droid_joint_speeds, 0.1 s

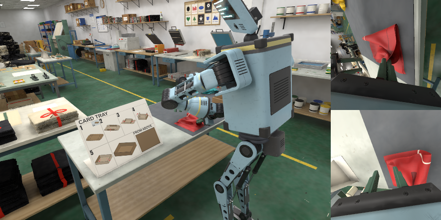R joints 72 -6 -72 62 -111 81 63, 445 139 901, -12 30 -94, -5 -95 -30, 40. L joints 73 20 -131 132 -5 -109 12, 284 103 856, 78 -2 -62, -56 43 -71, 2. Torso joints 505. Base. Camera -513 1046 1474, 71 -58 -40, -65 -76 -5

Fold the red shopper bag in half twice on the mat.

[0.00, 0.00, 0.00, 0.00, 0.00, 0.00, 0.00, 0.64, 0.40, -0.40, -0.42, -0.02, 0.42, 0.00, 0.63, 0.97, 0.001, 0.000, 0.000, 0.00]
